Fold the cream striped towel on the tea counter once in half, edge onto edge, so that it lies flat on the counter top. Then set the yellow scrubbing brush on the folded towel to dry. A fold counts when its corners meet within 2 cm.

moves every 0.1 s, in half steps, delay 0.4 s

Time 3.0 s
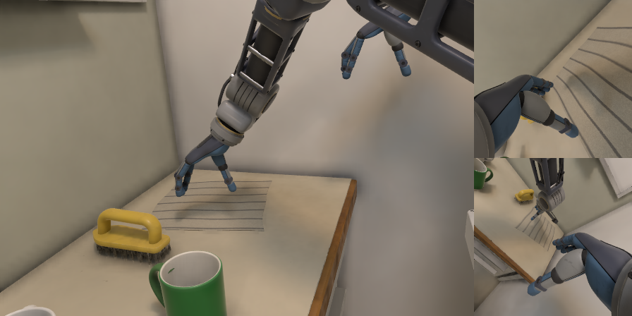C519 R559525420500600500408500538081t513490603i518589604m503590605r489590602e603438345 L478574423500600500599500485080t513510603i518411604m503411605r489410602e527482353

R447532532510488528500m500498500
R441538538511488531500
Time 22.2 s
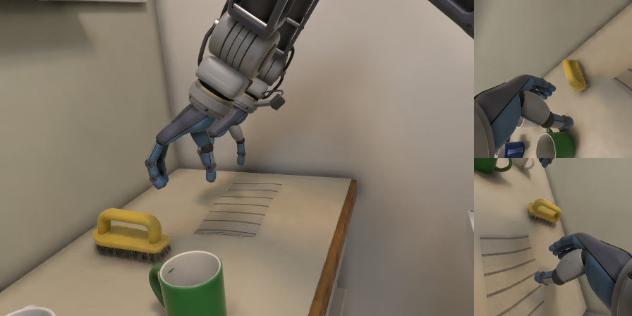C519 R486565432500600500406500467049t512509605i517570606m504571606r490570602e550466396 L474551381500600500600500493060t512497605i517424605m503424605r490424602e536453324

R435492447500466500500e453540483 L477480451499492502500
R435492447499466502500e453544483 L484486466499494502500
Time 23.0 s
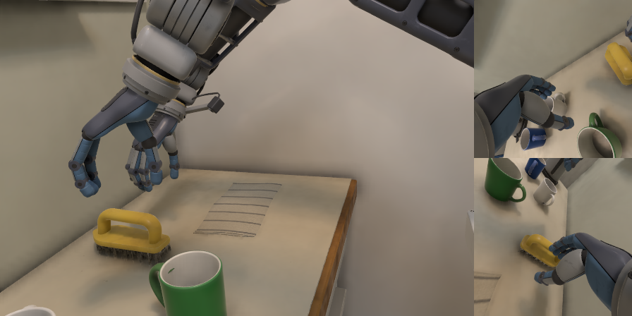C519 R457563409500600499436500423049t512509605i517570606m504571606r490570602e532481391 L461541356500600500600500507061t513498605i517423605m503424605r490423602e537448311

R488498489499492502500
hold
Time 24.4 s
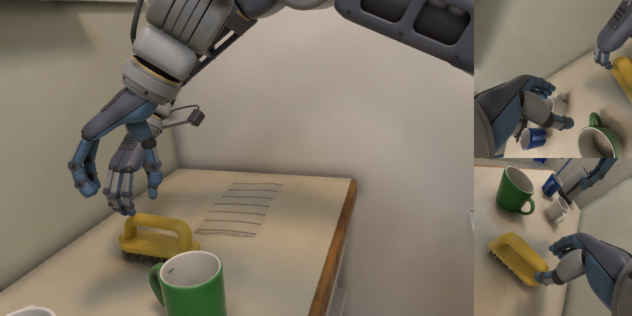C519 R454567394500600500456500410049t512509605i517570606m504571606r490570602e528483387 L461541355500600500600500507061t513498605i517423605m503424605r490423602e537448311

hold
hold
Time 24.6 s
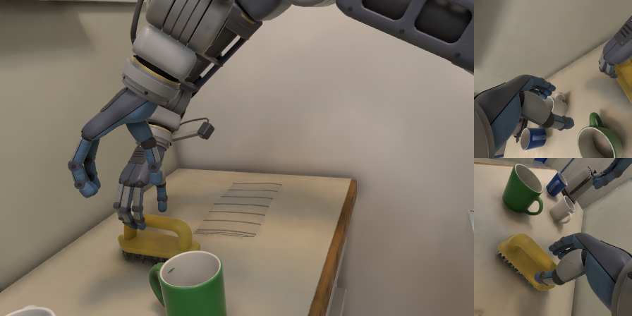C519 R456573392500600500456500410049t512509605i517570606m504571606r490570602e527484387 L461541355500600500600500507061t513498605i517423605m503424605r490423602e537448311

Rt500504500i500497500m500495500r500495500
hold
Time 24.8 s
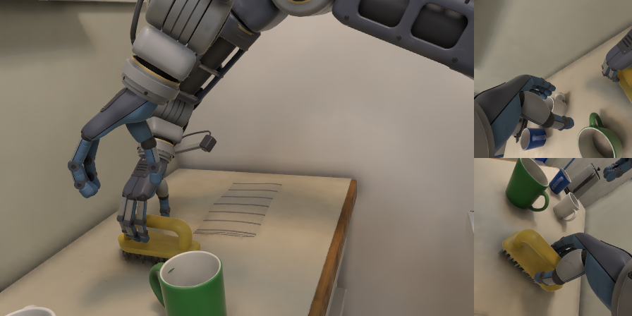C519 R457578392500600500456500410049t512509605i517570606m504571606r490570602e526487387 L461541356500600500600500507061t513498605i517423605m503424605r490423602e537448311

Ri500496499m500494499r500495500
R503498499t500504499i500495499m500494499r500495500
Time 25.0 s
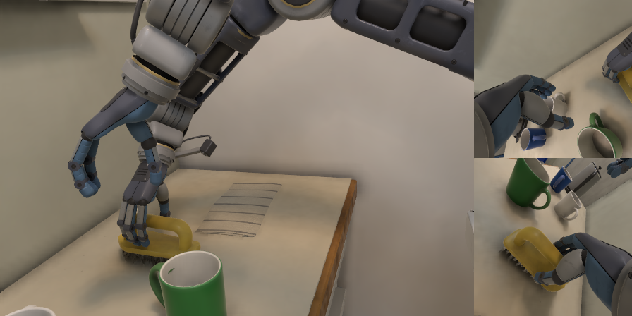C519 R456579392500600500456500410049t512509605i517570606m504571606r490570602e526487388 L461541356500600500600500507061t513498605i517423605m503424605r490423602e537448311

Rt500504500i500495500m500494500r500495500
Rt500504500i500496500m500495500r500495500
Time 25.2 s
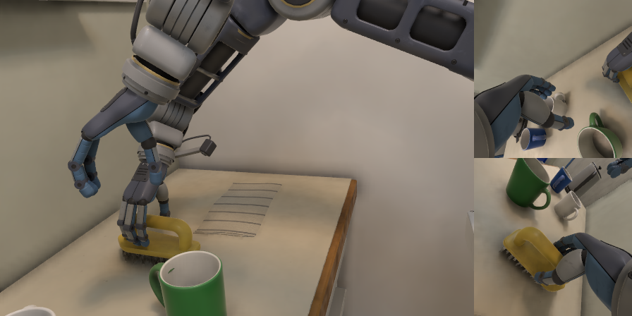C519 R456579392500600500456500410048t512509605i517569606m504570606r490569602e526487388 L461541355500600500600500507061t513498605i517423605m503424605r490423602e537448311

Rt500504500i500495500m500495500r500495500
Rt500505500i500495500m500495500r500495500
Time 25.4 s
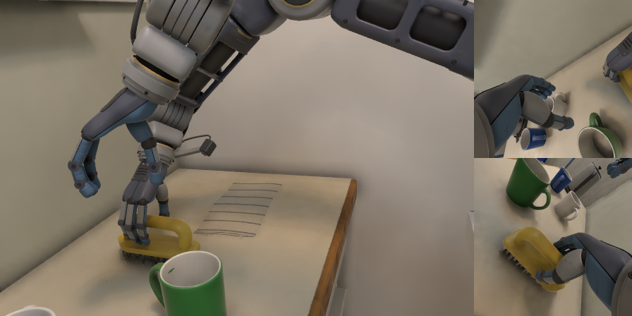C519 R456579392500600500456500410042t512512605i517567606m504566606r490566602e526487388 L461541355500600500600500507061t513498605i517423605m503424605r490423602e537448311

Rt500505500i500495500m500495500r500495500
Rt500505500i500495500m500495500r500495500
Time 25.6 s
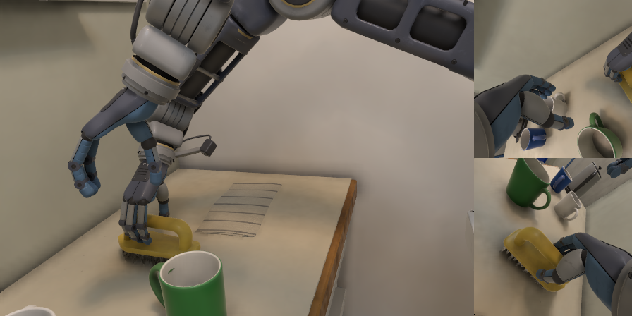C519 R457579392500600500456500410036t512514604i517563605m504562605r490562602e526487388 L461541355500600500600500507061t513498605i517423605m503424605r490423602e537448311

Rt500505500i500495500m500495500r500495500
Rt500505500i500495500m500495500r500495500
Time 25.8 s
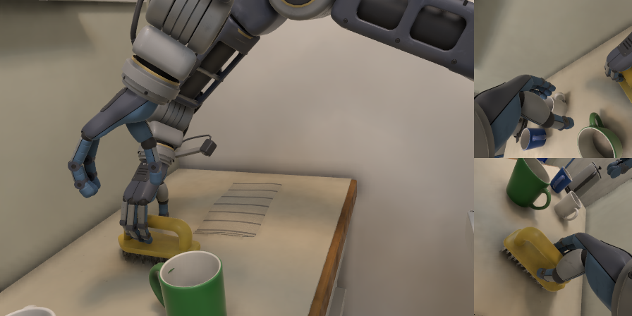C519 R457579392500600500456500410031t512516605i517561605m504559605r490559602e526487388 L461541355500600500600500507061t513498605i517423605m503424605r490423602e537448311

Rt500505500i500495500m500495500r500495500
Rt500505500i500495500m500495500r500495500
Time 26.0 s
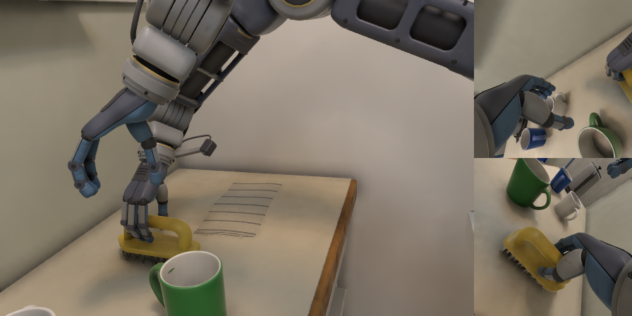C519 R457579392500600500456500410025t512519605i517558605m504556605r490556602e526487388 L461541355500600500600500507061t513498605i517423605m503424605r490423602e537448311

Rt500505500i500495500m500495500r500495500
Rt500506500m500495500r500495500
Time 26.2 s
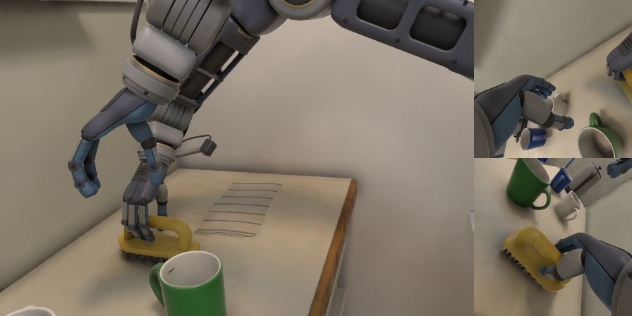C519 R457579392500600500456500410019t513522605i517555605m504553605r490553602e526487388 L461541355500600500600500507061t513498605i517423605m503424605r490423602e537448311

Rt500502500i500499500m500499500r500495500
Rt501509497i500494498m500499499
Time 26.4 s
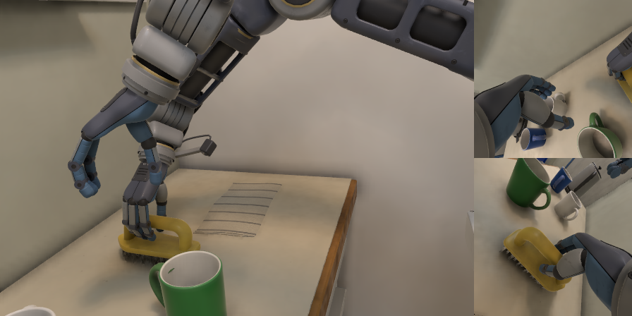C519 R457579392500600500456500410013t513525605i517552605m504550605r490550602e526487388 L461541355500600500600500507061t513498605i517423605m503424605r490423602e537448311

Rt502517493i500490496m500497498r500497499
Rt502522490i499487494m500496497r501496498
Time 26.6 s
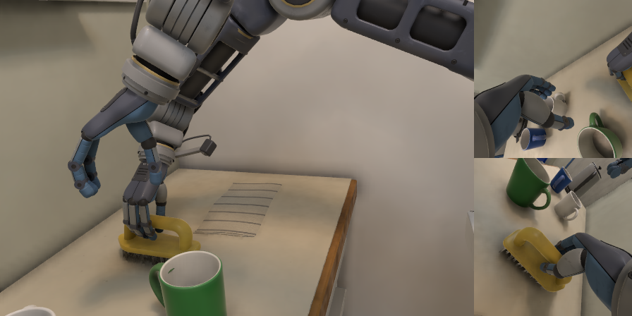C519 R457579392500600500456500410007t513528605i517549606m504547605r490547602e526487388 L461541355500600500600500507061t513498605i517423605m503424605r490423602e537448311

Rt501518492i499488495r501496498
Rt501515494r501496498
